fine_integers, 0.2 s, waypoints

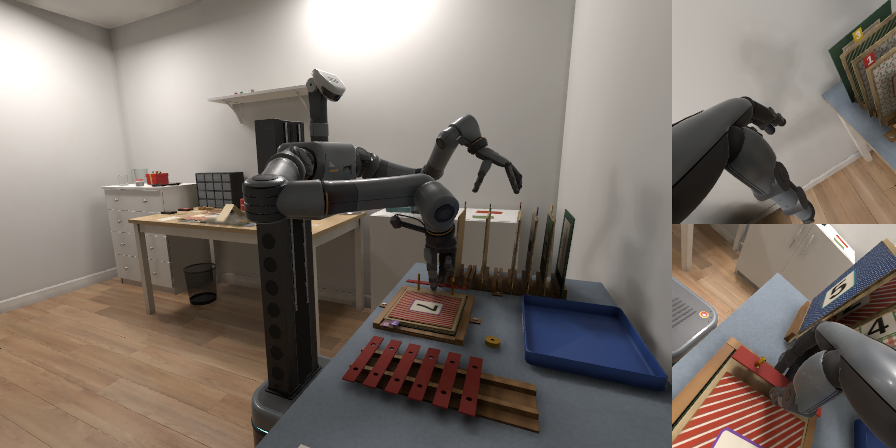R 494 -239 44, 1 -9 -100, -2 100 -9, 15, tips 17 30 123, 25 62 124, 6 62 124, -14 42 56. L 598 154 233, 0 0 -100, -100 0 0, 96, tips 17 13 122, 29 -106 123, 6 -107 125, -18 -107 121. Base. Camera 655 -1051 348, -46 87 -19, 89 46 -3
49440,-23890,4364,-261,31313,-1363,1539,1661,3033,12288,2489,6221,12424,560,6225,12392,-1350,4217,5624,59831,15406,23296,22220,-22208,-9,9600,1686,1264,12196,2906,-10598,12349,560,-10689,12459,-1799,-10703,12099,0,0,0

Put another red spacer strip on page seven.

49425,-23905,3576,-260,31306,-1569,113,1851,4141,12027,2487,5659,12259,560,5652,12186,-1332,4182,5702,59843,15410,23289,22218,-22210,-13,9600,1686,1264,12196,2906,-10598,12349,560,-10689,12459,-1799,-10703,12099,0,-1,11
